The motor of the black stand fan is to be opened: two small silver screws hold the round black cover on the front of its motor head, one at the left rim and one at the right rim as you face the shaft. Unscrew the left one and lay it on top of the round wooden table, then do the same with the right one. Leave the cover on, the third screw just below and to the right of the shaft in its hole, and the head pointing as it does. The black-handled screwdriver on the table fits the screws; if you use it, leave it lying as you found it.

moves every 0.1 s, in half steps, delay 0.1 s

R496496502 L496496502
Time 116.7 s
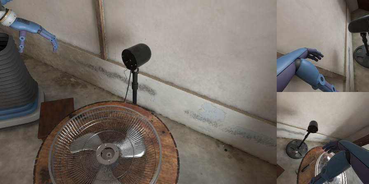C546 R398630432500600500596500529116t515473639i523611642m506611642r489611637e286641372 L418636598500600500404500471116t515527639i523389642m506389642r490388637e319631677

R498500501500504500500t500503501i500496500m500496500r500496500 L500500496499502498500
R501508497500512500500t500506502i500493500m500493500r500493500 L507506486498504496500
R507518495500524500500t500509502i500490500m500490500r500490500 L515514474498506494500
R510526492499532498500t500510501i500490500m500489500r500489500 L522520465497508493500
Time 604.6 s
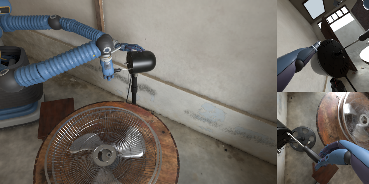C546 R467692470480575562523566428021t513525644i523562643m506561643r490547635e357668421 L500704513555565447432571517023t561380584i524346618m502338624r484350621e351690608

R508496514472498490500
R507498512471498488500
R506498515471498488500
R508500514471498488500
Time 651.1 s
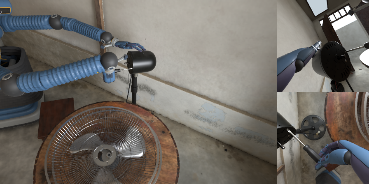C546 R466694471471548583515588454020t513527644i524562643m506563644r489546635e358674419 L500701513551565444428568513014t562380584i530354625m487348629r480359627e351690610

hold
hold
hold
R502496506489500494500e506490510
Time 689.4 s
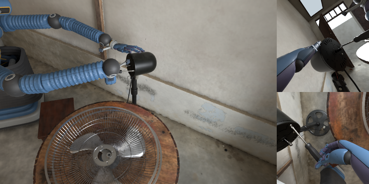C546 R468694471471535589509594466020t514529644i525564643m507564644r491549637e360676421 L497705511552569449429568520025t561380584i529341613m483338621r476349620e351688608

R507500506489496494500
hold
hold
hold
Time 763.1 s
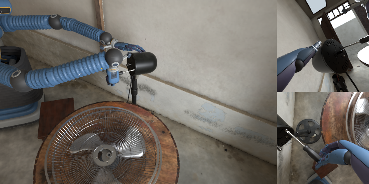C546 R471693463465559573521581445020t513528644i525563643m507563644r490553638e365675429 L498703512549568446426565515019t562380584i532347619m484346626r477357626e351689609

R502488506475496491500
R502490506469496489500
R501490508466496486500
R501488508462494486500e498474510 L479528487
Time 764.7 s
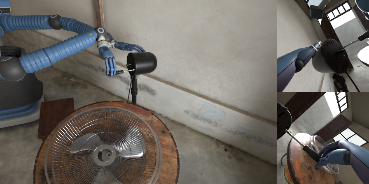C546 R472690463509588453543455422020t513528644i525563643m507563644r490553638e359657429 L499703512549568446426565515018t562380584i532347619m484346626r477358626e351689608

R498504510468496485500
R494500507482498492500
R492498501
R488496496
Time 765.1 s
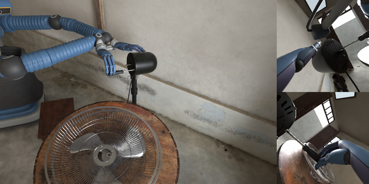C546 R471691463518574435539434436020t513528644i525563643m507563644r490553638e359656430 L499704512549568446426566515018t562380584i532347619m484346626r477358626e351690608

R487496495e502518488
R491494493513500505500e502518488
R497492493529504514500
R502490490556508527500
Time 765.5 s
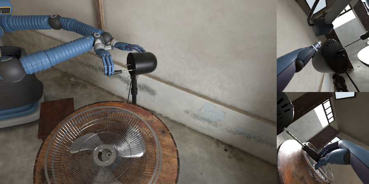C546 R469690462517576438540437434020t513528644i525563643m507563644r490553637e358657427 L499703512549568445426565515018t562380584i533347619m484346626r477358626e351689608

R507490486580510536500e507520497
R509492479596510543500e510526498
R511494478601510545500e515536505
R509508479604510542500e522546506
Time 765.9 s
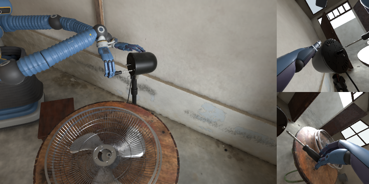C546 R469690461492599485544490411020t514528644i525563643m507563644r490553637e358661426 L498703512549568446426565515018t562380584i532347619m484346626r477358626e351689608

R508514482602510538500e523554508
R505518487591510532500e525560509
R505516496575510525500e524554512
R502512504550508516500e517536510
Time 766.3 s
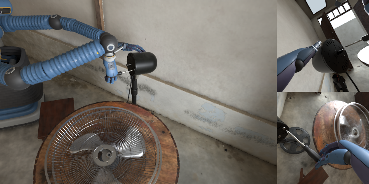C546 R470692461468578554530563428020t514528644i525563643m507563644r490553637e362671426 L499704512549568446426566515018t562380584i532347619m484346626r477358626e351689609

R501508502530504509500 L479526487
R501502502513502505500
hold
L479526487
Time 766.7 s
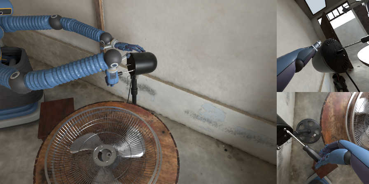C546 R470693462465557574521582447020t514528644i525563643m507563644r490553637e364676427 L499704512549568446426566516019t562380584i532346619m483346626r477357626e351690609

hold
hold
L479528487
hold
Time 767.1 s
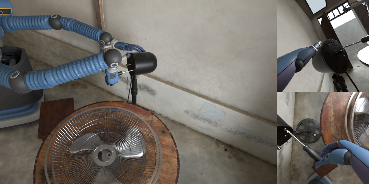C546 R470693462465557574521582446020t514528644i525563643m507563644r490553637e364676427 L499703512549568445426565515019t562380584i532347619m483346626r477357626e351690609

hold
hold
R499498503
R502498506
R503498507
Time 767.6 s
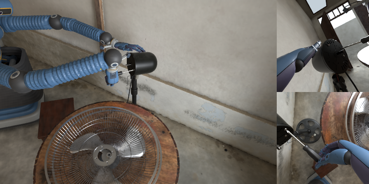C546 R470693462465557574521582446020t514528644i525563643m507563644r490553637e364676427 L498703512548568445425565515019t562380584i533347619m483346626r477357626e351689609

R504498505
R503498503 L482528488
R503500503499500498500
R503500503494498496500
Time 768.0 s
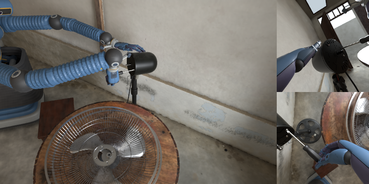C546 R471693463465558574521582446020t513528644i525563643m507563644r490553637e365675428 L498703512549568446426565515018t562380584i533347619m483346626r477358626e351690609

R503496503487498495500
R503490503480496493500 L479528487
R502490506475496491500 Le498522479
R503488507469496489500
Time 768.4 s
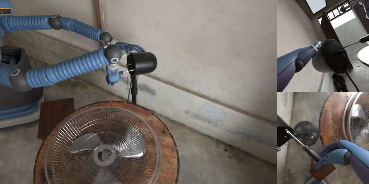C546 R471693462466566566525575438020t513528644i525563643m506563644r490553637e364674429 L498704512549568446426565515019t562380584i533347619m484346626r477357626e351690609

R502488506466496486500
R503492507462494486500
R501490508456494483500
R501484513449494482500 L481528486
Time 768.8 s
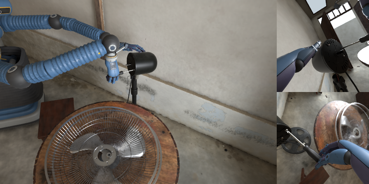C546 R472692462470584546533554423020t513528644i525563643m506563644r490553637e363669428 L498703512549568446426565515018t562380584i532347619m483347626r477358626e351689609

R500484515444494480500
R499488518441494477500e495474509
R497492519440494475500e495472509
R497496519442494474500
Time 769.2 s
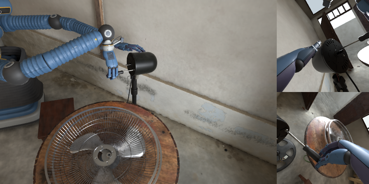C546 R472690462483598507541514410020t513528644i525563643m506563644r490553637e361663429 L498703512549568446426565515018t562380584i532347619m483347626r477358626e351689608

R498498516442492474500
R497500514442492474500
R495502515444492473500e502488510
R497504514449492476500e503488512
